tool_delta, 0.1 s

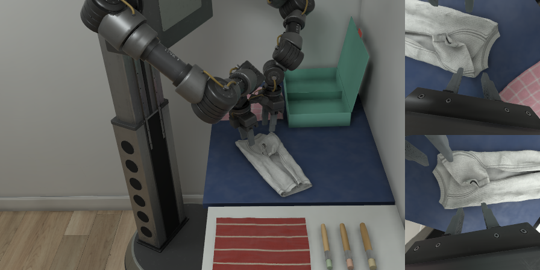R 66 1011 1393, 13 99 5, 48 -3 -88, 40. L 149 1027 1492, -10 99 -7, -40 3 92, 42. Base. Camera 1093, -5 57 82, 100 9 0

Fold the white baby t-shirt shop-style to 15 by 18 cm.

R508466509499499505500 L499501502 B500500500
